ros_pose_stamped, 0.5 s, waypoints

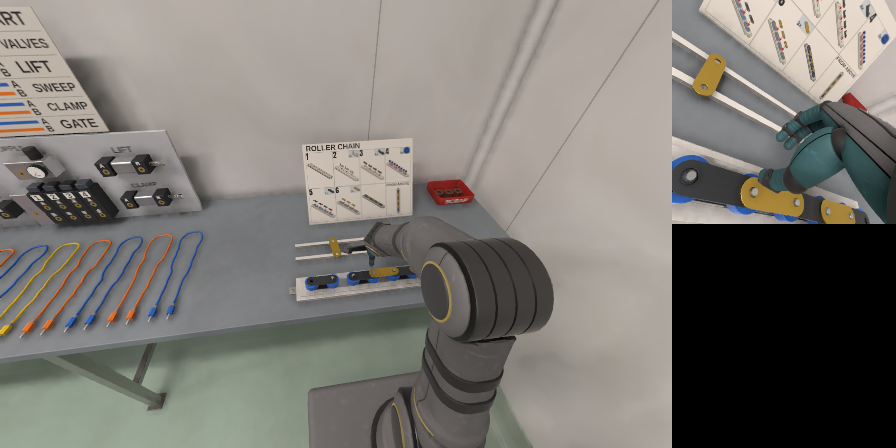R 481 -28 84, -1 1 -100, 94 -35 -1, 36, tips 13 15 104, 18 64 105, 3 64 105. Base. Head -8 43. Camera 21 147 669, 72 -10 -68, -14 -99 0
pose: {position: {x: 0.4813, y: -0.0281, z: 0.0838}, orientation: {x: -0.821, y: -0.571, z: 0.002, w: 0.005}}
gripper: {position: 0.0361}
thumb: {thumb_x: 0.0127, thumb_y: 0.0151, thumb_z: 0.1041}
index: {index_x: 0.0176, index_y: 0.0638, index_z: 0.1050}
middle: {middle_x: 0.0031, middle_y: 0.0638, middle_z: 0.1050}
base: {forward: 0.0000, left: 0.0000, turn_left: 0.000}
head: {pan: -0.138, tilt: 0.752}

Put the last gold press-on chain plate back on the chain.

pose: {position: {x: 0.5495, y: 0.0344, z: 0.0847}, orientation: {x: -0.968, y: -0.250, z: -0.002, w: 0.003}}
gripper: {position: 0.0365}
thumb: {thumb_x: 0.0128, thumb_y: 0.0147, thumb_z: 0.1041}
index: {index_x: 0.0176, index_y: 0.0639, index_z: 0.1050}
middle: {middle_x: 0.0031, middle_y: 0.0639, middle_z: 0.1050}
